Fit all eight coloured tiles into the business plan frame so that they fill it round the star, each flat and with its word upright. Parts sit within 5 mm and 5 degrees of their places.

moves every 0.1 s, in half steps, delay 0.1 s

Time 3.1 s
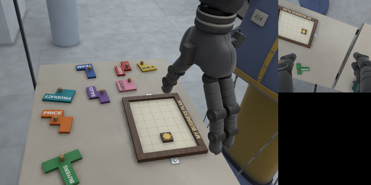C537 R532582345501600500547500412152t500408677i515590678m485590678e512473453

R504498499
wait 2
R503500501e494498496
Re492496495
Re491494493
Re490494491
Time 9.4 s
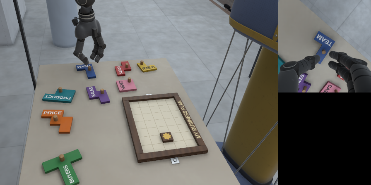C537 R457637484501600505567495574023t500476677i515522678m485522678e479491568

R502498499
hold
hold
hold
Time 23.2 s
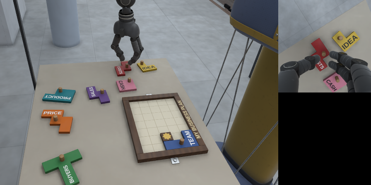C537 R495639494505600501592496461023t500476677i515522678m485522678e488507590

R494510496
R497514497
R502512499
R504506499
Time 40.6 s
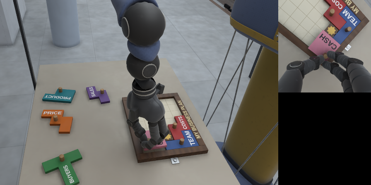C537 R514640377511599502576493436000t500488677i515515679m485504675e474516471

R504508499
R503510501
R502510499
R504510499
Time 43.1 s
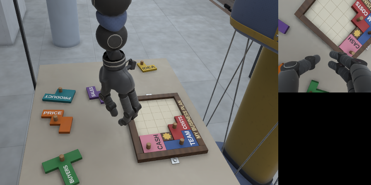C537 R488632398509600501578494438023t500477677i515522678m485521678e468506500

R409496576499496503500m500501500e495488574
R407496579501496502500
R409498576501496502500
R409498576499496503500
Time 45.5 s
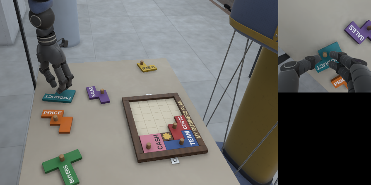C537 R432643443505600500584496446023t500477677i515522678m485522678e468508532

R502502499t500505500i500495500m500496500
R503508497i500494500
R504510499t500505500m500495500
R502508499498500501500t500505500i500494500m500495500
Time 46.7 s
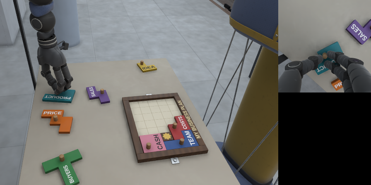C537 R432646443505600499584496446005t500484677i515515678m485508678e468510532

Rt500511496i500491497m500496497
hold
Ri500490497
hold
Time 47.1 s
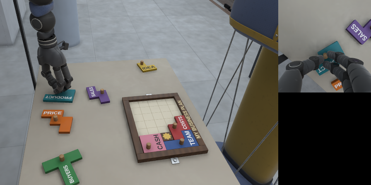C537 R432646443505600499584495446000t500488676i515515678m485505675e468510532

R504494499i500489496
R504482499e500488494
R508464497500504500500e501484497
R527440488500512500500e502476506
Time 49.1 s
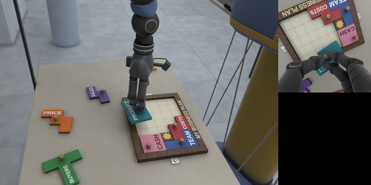C537 R513634410500599489468490406000t500488676i515515678m485504675e467520510

R530530489499514498500t500506497
R513520495500506500500e501512491
R506508500
hold
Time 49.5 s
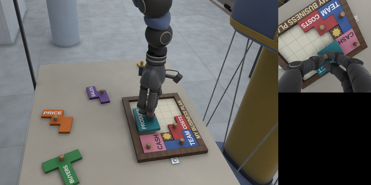C537 R518639408499599489459490409000t500488676i515515678m485504675e467523507

hold
R502498499
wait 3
R502500499498500501500
R503504501494500502500
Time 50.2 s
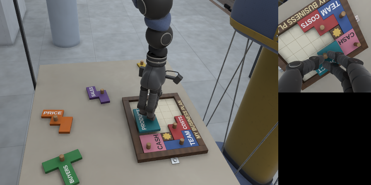C537 R518640408499599489459489409000t500488676i515515678m485504675e467523507

R504508501t500506498i500488495
R504510501
R502510499
R502510499
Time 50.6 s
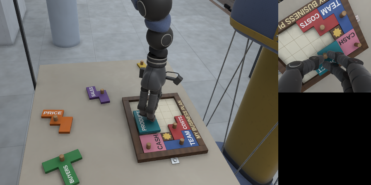C537 R518642408499599486459487410000t500487676i515515678m485504675e468526508

R501508497
R501506496
R500504494
R501500496
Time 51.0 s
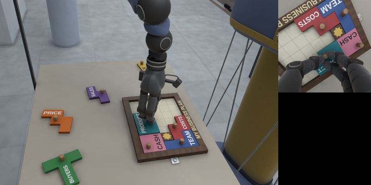C537 R518644408499599486459487410000t500487676i515515678m485504675e468527508

hold
hold
hold
hold
R502498499498496501500t500505498i500491497
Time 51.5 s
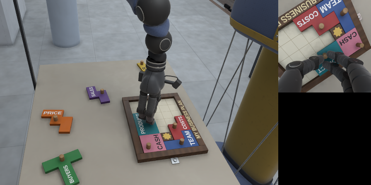C537 R518644407499599486459487410000t500487676i515514678m485504675e468527508

R502498499498494501500t500502499i500497499
R502498499500494500500t500499500i500501500m500501500
R501496497500498500500t500498500i500502500m500503500
R501484497500504500500t500497500i500503499m500504500
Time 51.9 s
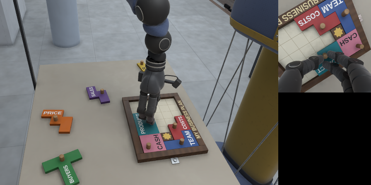C537 R518644407499599486463487408002t500486676i515516679m485504675e468527508

R501468502500508500500t500496500i500504500m500505501
R485448516502504499500t500491500i500507500m500512502
R465440532503496501500t500493500i500504500m500513502e495450551
R442452551504492499500m500511502
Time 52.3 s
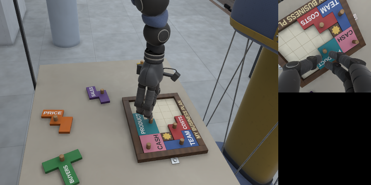C537 R514635410499599486461487409018t500478677i515522678m485515677e467520514

R423474564506490498500
R413490572506490498500m500503501
R415496571504490501500e508484586
R415498571506490500500
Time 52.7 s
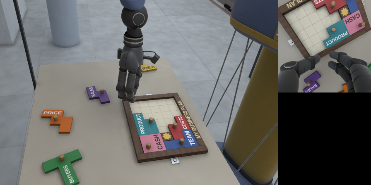C537 R496632425501599489467490406022t500477677i515522678m485521678e468515533

R417498571506488500500m500501500
R419500570505488502500e512490572
R422508567505490502500e511494560
R434518554504492501500e509502543
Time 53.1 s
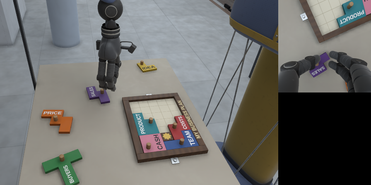C537 R478633440501600493475493403023t500477677i515522678m485522678e471513548

R453530541504494501500
R474528522
R491520510
R501510502
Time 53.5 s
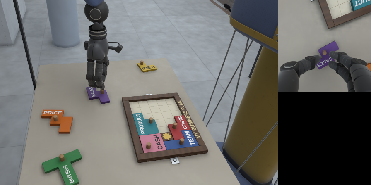C537 R471639446502600495478495403023t500477677i515522678m485522678e472515552

hold
hold
R502508499t500504500i500496500m500496500
R502520499t500505500i500495500m500495500
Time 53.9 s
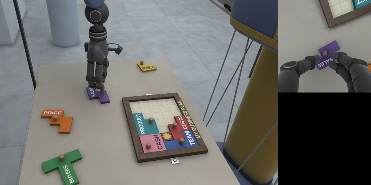C537 R471640446501600495478495403022t500477677i515521678m485522678e472516552

R504526499t500505500i500495500
R503522497t500505500i500495500m500495500
R503512497t500505500i500495500m500495500
R504504499t500505500i500495500m500495500
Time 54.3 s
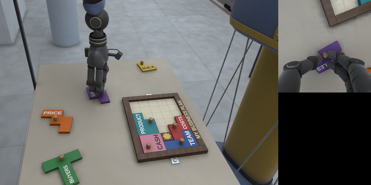C537 R471645446501600495478495403009t500484677i515515678m485515678e471519551

R504500499t500502500i500495500m500495500
Rt500499500i500500499m500495500
Ri500500499m500495500
Rt500502499i500497499m500499500
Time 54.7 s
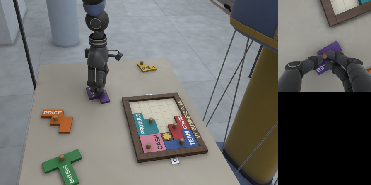C537 R471646446501600495478495403006t500484677i515515678m485510678e471519550

Rt500506498i500494499m500498499
Rt500510497i500492498m500496498
Rt500511496i500491497m500495497
hold
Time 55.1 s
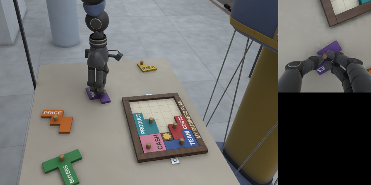C537 R471646446501600495478495403001t500487676i515514679m485506676e471519551

Ri500489496
hold
R502494499m500499500
R504480499
R509462497e500482500
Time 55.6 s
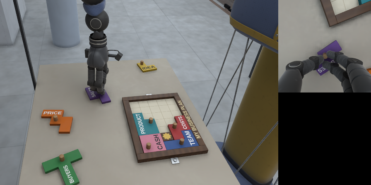C537 R471644446501600495478495403000t500487676i515514679m485504675e471519551

R534440483500504500500
R562430471498510501500
R591450458497514499500e491486469
R610474447497516499500e488498451
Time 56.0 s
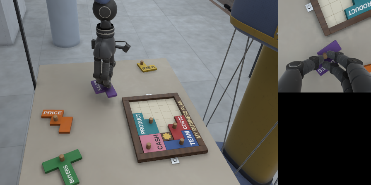C537 R483633440501600493472494404000t500487676i515514679m485504675e471514548

R617492442497516499500e487510435
R614498444496518499500e489516434
R602512452496516499500
R584520461497512499500
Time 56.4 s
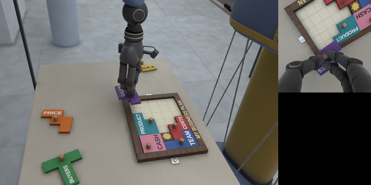C537 R506633429500600491460491409000t500487676i515514679m485504675e468516532

R561530474497508499500
R535530485
R517522494500502500500
R506510498
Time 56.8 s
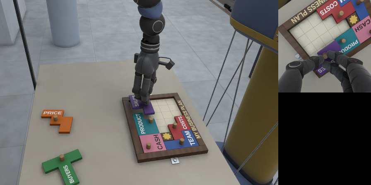C537 R514639425500600490457491410000t500487676i515514679m485504675e467522525

hold
hold
hold
R502500499498500501500
R502504499
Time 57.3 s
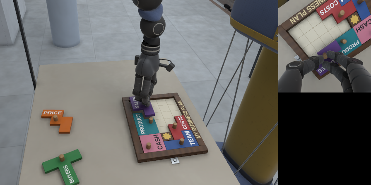C537 R514640425500599490457491410000t500487676i515514679m485504675e467523525

R503508501
R502510499
R504510499
R504508499
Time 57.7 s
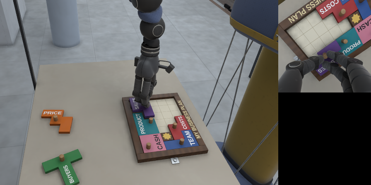C537 R514642425499599489457490410000t500487676i515514679m485504675e468525525

R501508497498500501500
R500506494
R500504494
hold
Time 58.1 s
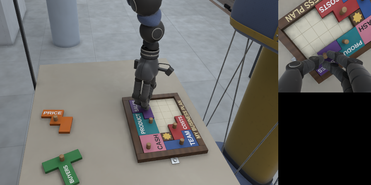C537 R514644424499599489457489411000t500487676i515514679m485504675e468526525

hold
R501498497500500500500
Re499494504
hold
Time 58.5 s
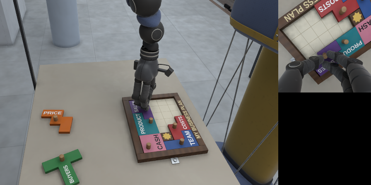C537 R514644424500599489457490411000t500487676i515514679m485504675e468527525

hold
R502498499
R502498499500498500500t500504498i500494498
R501498497500494500500t500499500i500499500
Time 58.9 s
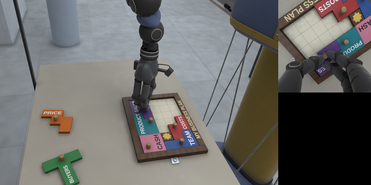C537 R514644424500599489457490410000t500487676i515514679m485504675e468525525

R501498497500494500500t500498500i500501500m500502500
R502498499500496500500t500498500i500503500m500503500
R502488499500500500500t500497500i500504500m500505500
R502472499500506500500t500492500i500508499m500512501
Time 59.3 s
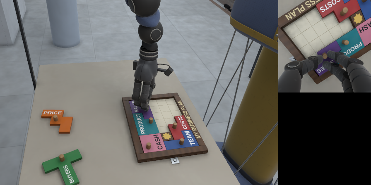C537 R514644424500599489460490409004t500484676i515516679m485506675e468525525

R491454486t500492500i500506499m500514502
R468440465503498501500m500512502
R442444440503490501500t500498500m500507502e497456467
R422468420503484501500m500504501e497468452
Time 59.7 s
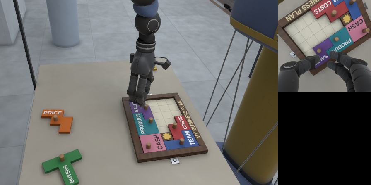C537 R507633418500599489461490409022t500476677i515522678m485520677e467517522

R410488411502482499500
R407496408502482499500
R408496410503484501500
R410498411503484503500e506488417
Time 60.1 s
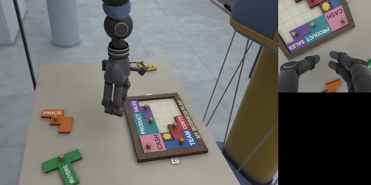C537 R487632399503600492473493404024t500476677i515523678m485522678e467516508

R410496411503482503500e506486413
R409496410501482504500e512490410
R409500410501482502500e514496405
R409500410501482502500e521500399
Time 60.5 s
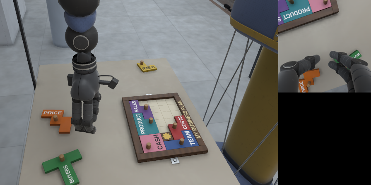C537 R467632380504600494486495401024t500476677i515523678m485522678e470512488

R421512423501486504500e522508403
R437526438499488504500e524518419
R459530458499492504500i500499500
R482530479
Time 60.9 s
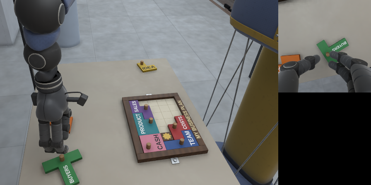C537 R452636366504600495495496400024t500476677i515523678m485522678e474514471

R497522492
hold
R503500501
hold
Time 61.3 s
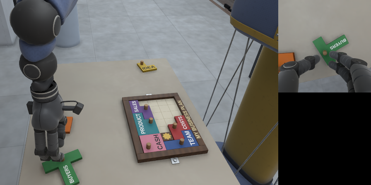C537 R451640365503600495495495400023t500476677i515522678m485522678e475516469

hold
R504508499t500505500i500495500m500496500
R504520499
R504524499t500505500i500495500m500496500
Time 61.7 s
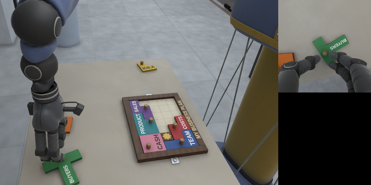C537 R452642365502600495495495400017t500480677i515519678m485519678e475518469

R503520497t500505500i500495500m500496500
R504514499t500505500i500495500m500496500
Rt500505500i500495500m500496500
R503500501t500505500i500499500m500496500
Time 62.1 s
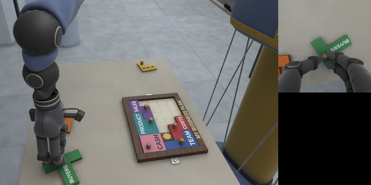C537 R452645365502600495495495400008t500485677i515515678m485515678e475520468

Rt500499500m500496501
Ri500500499m500496500
Rm500495500
Rt500502499i500498499m500499499
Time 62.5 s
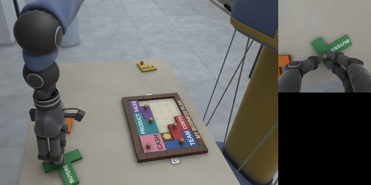C537 R452646365502600495495495400007t500484677i515515678m485511678e475520468

Rt500507498i500496499m500498499
Rt500510496i500494498m500496497
Rt500511496i500492498m500494498
Rt500509496i500491497m500495498
